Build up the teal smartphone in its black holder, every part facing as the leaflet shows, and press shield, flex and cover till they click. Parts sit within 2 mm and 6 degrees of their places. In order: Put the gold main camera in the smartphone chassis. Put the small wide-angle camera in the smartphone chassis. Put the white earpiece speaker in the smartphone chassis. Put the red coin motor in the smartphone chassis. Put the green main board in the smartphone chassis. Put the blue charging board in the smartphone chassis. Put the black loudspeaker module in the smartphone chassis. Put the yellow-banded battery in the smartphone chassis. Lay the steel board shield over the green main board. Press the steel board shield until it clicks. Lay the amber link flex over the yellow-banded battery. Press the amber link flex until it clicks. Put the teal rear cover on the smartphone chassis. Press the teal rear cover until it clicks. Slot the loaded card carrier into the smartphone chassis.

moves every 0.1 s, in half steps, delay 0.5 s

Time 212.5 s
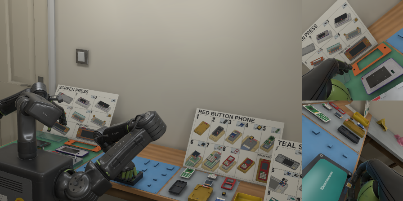C515 R485678588501600505590501457004t518533607i519558607m507545562r490543556l478542551e507602548 L392646660501600500460500409096t515512623i521394624m504394625r487393622l472396602e315633628

R503498500504498505500
R503498502505498511500
R503500502
R503500502
R502498504
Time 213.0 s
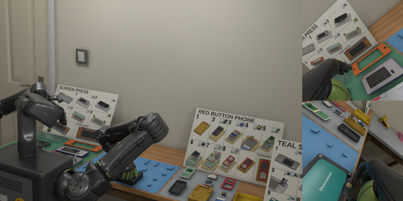C515 R485678588499600506590504456004t518533607i519558607m507545562r490543556l478542551e509602546 L392646660501600500460500409096t515512623i521394624m504394625r487393622l472396602e315633628

R502498504
hold
R502500501
Ri500496499
hold
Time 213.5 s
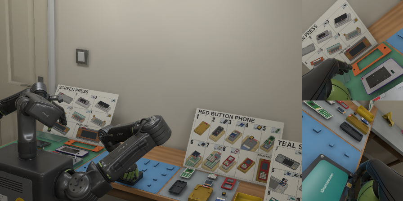C515 R485678589494599508590509457004t518533607i519558607m507545562r490543556l478542551e511604544 L392646660501600500460500409096t515512623i521394624m504394625r487393622l472396602e315633628

hold
R500500497
R499500492
R497500490
R497498493
